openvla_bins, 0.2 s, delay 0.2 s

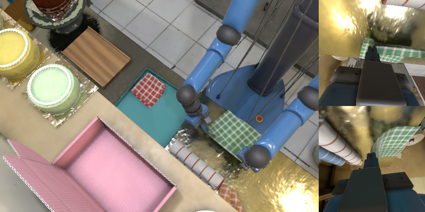R 197 100 1171, 43 64 64, 66 -70 25, 2. L 360 225 1114, 15 24 96, -71 -65 27, 2. Base. Camera 2078, -5 -33 -94

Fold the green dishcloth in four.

139 118 130 121 123 127 1 134 123 130 124 126 137 3 128 128 128
